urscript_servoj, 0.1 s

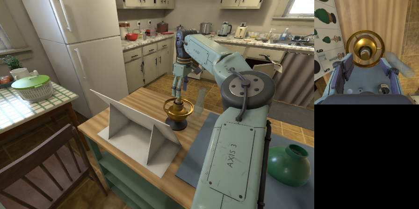R joints 8 118 -101 55 -61 97 147, 819 225 1022, 2 0 -100, 98 -18 2, 72. Torso joints 619. Base. Head 29 35. Camera 232 42 1365, 72 39 -58, 48 -88 0
servoj([0.1360, 2.0653, -1.7664, 0.9551, -1.0712, 1.6970, 2.5590])
rq_move(103)
set_torso([0.619])
set_base([0.000, 0.000, 0.0000])
set_head([0.4989, 0.6188])

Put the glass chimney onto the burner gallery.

servoj([0.1617, 2.0365, -1.6804, 0.9689, -1.1711, 1.7091, 2.1443])
set_torso([0.618])
